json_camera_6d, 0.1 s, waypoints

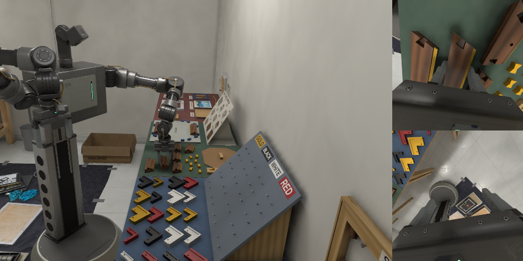R -510 31 1136, -5 93 37, -52 29 -80, 110. L -179 172 1762, -6 93 37, 99 0 15, 46. Base. Camera 1643, 5 -93 -37
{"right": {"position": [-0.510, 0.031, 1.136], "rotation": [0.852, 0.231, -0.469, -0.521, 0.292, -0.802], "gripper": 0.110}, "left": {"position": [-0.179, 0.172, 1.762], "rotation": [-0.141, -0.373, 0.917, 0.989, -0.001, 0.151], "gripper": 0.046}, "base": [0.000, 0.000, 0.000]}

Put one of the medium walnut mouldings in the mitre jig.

{"right": {"position": [-0.510, 0.031, 1.136], "rotation": [0.852, 0.230, -0.470, -0.521, 0.292, -0.802], "gripper": 0.110}, "left": {"position": [-0.178, 0.161, 1.758], "rotation": [-0.141, -0.373, 0.917, 0.988, -0.002, 0.151], "gripper": 0.039}, "base": [0.000, 0.000, 0.001]}
